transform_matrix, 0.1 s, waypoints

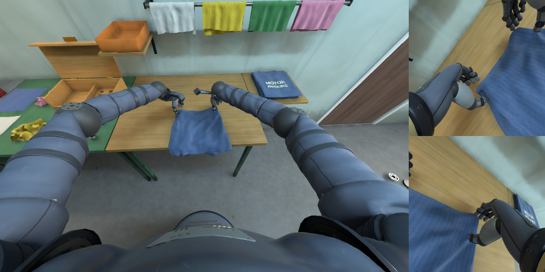R 731 -90 883, 0 0 -100, 99 -11 0, 48, tips 14 16 124, 21 78 126, 4 79 126, -12 79 122, -28 81 109. L 730 119 883, 0 1 -100, -92 39 0, 46, tips 15 -16 125, 21 -77 126, 4 -77 126, -13 -78 122, -28 -80 109. Base. Head -3 54. Camera 122 -4 1443, 58 -3 -81, -5 -100 0
right matrix: 0.105 0.994 0.002 0.731 0.994 -0.105 0.003 -0.090 0.004 0.002 -1.000 0.883; gripper: 0.048; thumb: 0.014 0.016 0.124; index: 0.021 0.078 0.126; middle: 0.004 0.079 0.126; ring: -0.012 0.079 0.122; little: -0.028 0.081 0.109
left matrix: -0.389 -0.921 0.001 0.730 -0.921 0.389 0.006 0.119 -0.005 0.002 -1.000 0.883; gripper: 0.046; thumb: 0.015 -0.016 0.125; index: 0.021 -0.077 0.126; middle: 0.004 -0.077 0.126; ring: -0.013 -0.078 0.122; little: -0.028 -0.080 0.109
base: 0.000 0.000 0.000
head: -0.049 0.951

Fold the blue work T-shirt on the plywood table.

right matrix: 0.106 0.994 -0.006 0.731 0.994 -0.106 0.004 -0.090 0.003 -0.006 -1.000 0.902; gripper: 0.049; thumb: 0.015 0.015 0.124; index: 0.021 0.079 0.126
left matrix: -0.385 -0.923 -0.007 0.730 -0.923 0.385 0.007 0.120 -0.004 0.010 -1.000 0.902; gripper: 0.049; thumb: 0.015 -0.015 0.125; index: 0.021 -0.078 0.126; middle: 0.004 -0.078 0.126; ring: -0.013 -0.080 0.122; little: -0.028 -0.082 0.109
head: -0.048 0.951
